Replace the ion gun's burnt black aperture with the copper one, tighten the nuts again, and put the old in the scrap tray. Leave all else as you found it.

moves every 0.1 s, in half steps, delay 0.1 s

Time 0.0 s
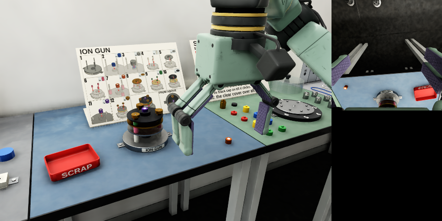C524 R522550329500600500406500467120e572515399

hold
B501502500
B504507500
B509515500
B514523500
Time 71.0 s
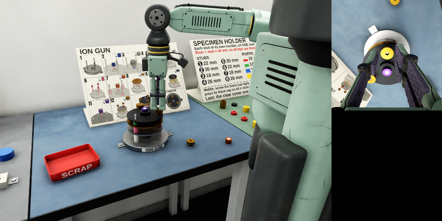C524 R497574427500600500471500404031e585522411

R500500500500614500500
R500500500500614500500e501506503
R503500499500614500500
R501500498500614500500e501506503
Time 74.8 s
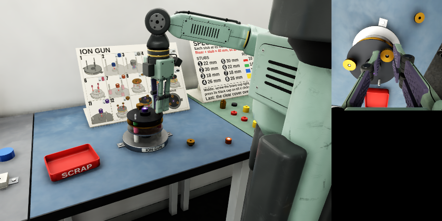C524 R496577427500600500576500435022e584533415

R500498500500388500500e500500500
R500498500500388500500e499504502
R500498500500388500500e501494498
R501500498500390500500e500500500
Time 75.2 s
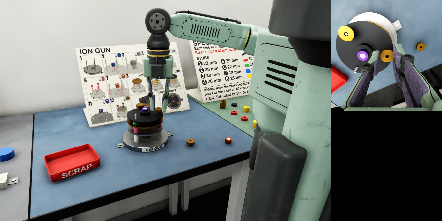C524 R496577427500600500599500511022e584533415

R501500498502388501500e503494497
R500500500500388500500e500500500
R500500500500388500500e498516506
R500500500500396500500
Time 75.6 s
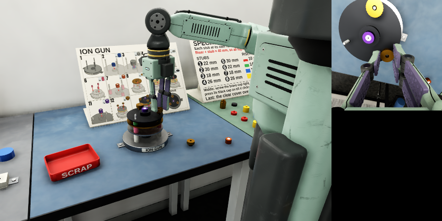C524 R497577427500600500560500580022e584534415

R500498500500434500500
R500494500
R500494500500496500500
Re501494498
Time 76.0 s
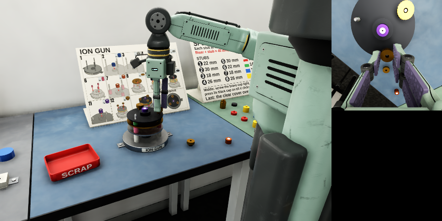C524 R497576427500600500524500597022e584537416

hold
hold
R500496500
R500490500
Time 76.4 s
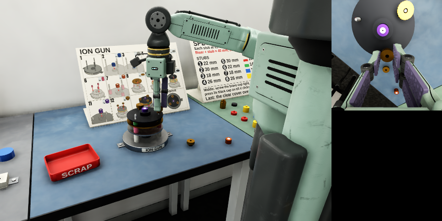C524 R497576427500600500524500597022e584537416

R500482500
R501476498500502500500
R499476497500512500500e498478495
R492478492500528500500e493472495
